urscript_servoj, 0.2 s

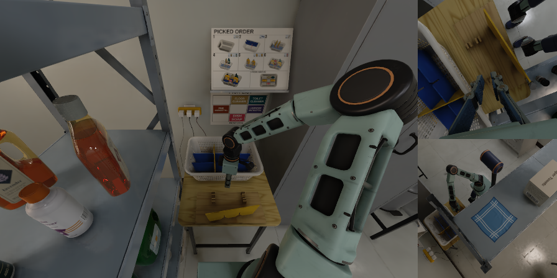R joints 40 40 56 124 -52 43 -27, 425 42 908, 1 0 -100, -98 21 -1, 20. Torso joints 391. Base. Head 0 40. Camera 5 135 1536, 76 0 -65, 0 -100 0
servoj([0.6968, 0.7047, 0.9760, 2.1598, -0.9086, 0.7574, -0.4686])
rq_move(218)
set_torso([0.391])
set_base([0.000, 0.000, 0.0000])
set_head([0.0004, 0.7018])

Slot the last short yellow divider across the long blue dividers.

servoj([0.7655, 0.6756, 1.0179, 2.2586, -0.9391, 0.7260, -0.5952])
